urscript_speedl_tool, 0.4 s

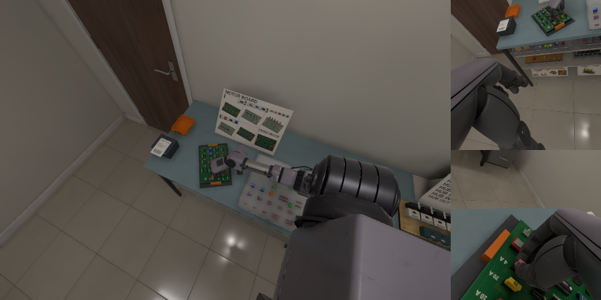R -42 890 354, -6 100 4, -98 -5 -20, 0, tips 15 40 123, 21 54 125, 5 52 124, -12 43 56, -28 40 51. L -290 567 -236, 18 97 -17, 14 -20 -97, 96, tips 15 12 123, 26 -105 124, 5 -106 125, -16 -106 122, -40 -102 103. Base. Head -64 60. Camera 937, 0 87 50, 100 0 0

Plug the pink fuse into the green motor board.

speedl(in_tool([-0.003, 0.000, 0.004, 0.00, 0.06, 0.00]), a=5) # right
rq_move(255) # right
set_thumb([0.000, 0.000, 0.000]) # right
set_index([0.000, 0.000, 0.000]) # right
set_middle([0.000, 0.000, 0.000]) # right
set_ring([0.000, 0.000, 0.000]) # right
set_little([0.000, 0.000, 0.000]) # right
speedl(in_tool([0.000, 0.000, 0.000, 0.00, 0.00, 0.00]), a=5) # left
rq_move(0) # left
set_thumb([0.000, 0.000, 0.000]) # left
set_index([0.000, 0.000, 0.000]) # left
set_middle([0.000, 0.000, 0.000]) # left
set_ring([0.000, 0.000, 0.000]) # left
set_little([0.000, 0.000, 0.000]) # left
set_base([0.000, 0.000, 0.000])
set_head([0.00, 0.00])
